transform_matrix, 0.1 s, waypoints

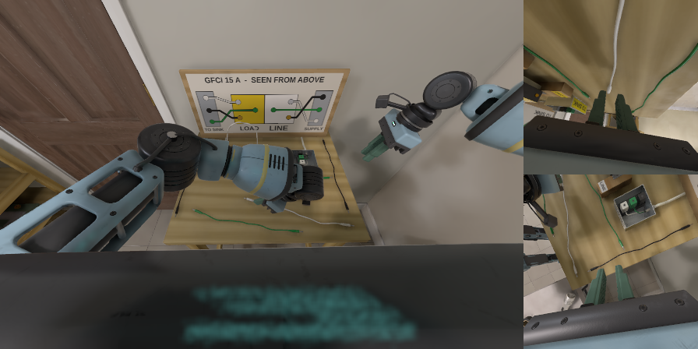R 472 -323 184, 6 33 -94, 98 -21 -1, 18. L 411 0 43, 25 59 -77, -92 40 0, 18. Base. Head -1 52. Camera 113 -1 557, 61 -1 -79, -2 -100 0
right matrix: 0.203 0.977 0.058 0.472 0.919 -0.211 0.332 -0.323 0.337 -0.014 -0.941 0.184; gripper: 0.018
left matrix: -0.310 -0.916 0.255 0.411 -0.700 0.401 0.591 0.000 -0.643 0.005 -0.765 0.043; gripper: 0.018
base: 0.000 0.000 0.000
head: -0.021 0.910

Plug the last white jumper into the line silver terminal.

right matrix: 0.211 0.976 0.061 0.472 0.917 -0.219 0.332 -0.324 0.338 -0.014 -0.941 0.184
left matrix: -0.308 -0.917 0.253 0.421 -0.703 0.398 0.589 0.020 -0.641 0.003 -0.768 0.033
base: 0.000 -0.001 0.000
head: -0.032 0.907
